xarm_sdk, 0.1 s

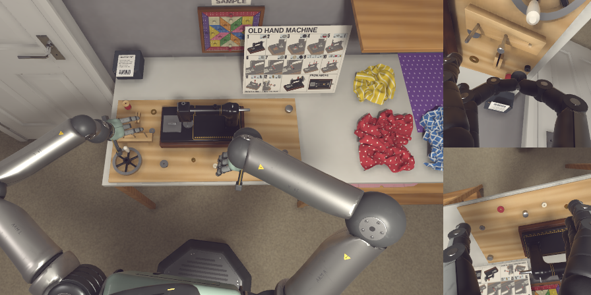R 469 -125 284, 0 0 -100, 0 100 0, 126, tips 0 -75 145, 23 74 147, 0 74 147, -23 74 147. L 616 364 126, 41 8 -91, -40 91 -10, 0, tips 0 11 128, 23 -78 145, 0 -6 130, -23 -77 145. Base. Camera 205 -100 1199, 34 5 -94, 12 -99 -1
right.set_servo_cartesian([468.6, -125.0, 284.0, -179.9, -0.1, 180.0])
right.set_gripper_position(850)
right.move_thumb(0.0, -75.3, 145.1)
right.move_index(23.0, 73.7, 146.7)
right.move_middle(0.0, 73.7, 146.7)
right.move_ring(-23.0, 73.7, 146.7)
left.set_servo_cartesian([615.7, 363.7, 125.8, -173.9, 23.8, -153.6])
left.set_gripper_position(0)
left.move_thumb(0.0, 10.6, 128.2)
left.move_index(23.0, -77.7, 145.4)
left.move_middle(0.0, -6.2, 130.3)
left.move_ring(-23.0, -77.2, 144.9)
base.move(0.0, 0.0, 0.0)

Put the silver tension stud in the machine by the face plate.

right.set_servo_cartesian([468.7, -125.1, 283.9, -179.9, -0.1, 180.0])
right.move_index(23.0, 73.6, 146.8)
right.move_middle(0.0, 73.6, 146.8)
right.move_ring(-23.0, 73.6, 146.8)
left.set_servo_cartesian([614.2, 356.5, 133.6, -181.4, 30.2, -172.2])
left.move_thumb(0.0, 6.1, 125.4)
left.move_index(23.0, -78.1, 144.9)
left.move_middle(0.0, 2.1, 124.7)
left.move_ring(-23.0, -77.3, 144.9)
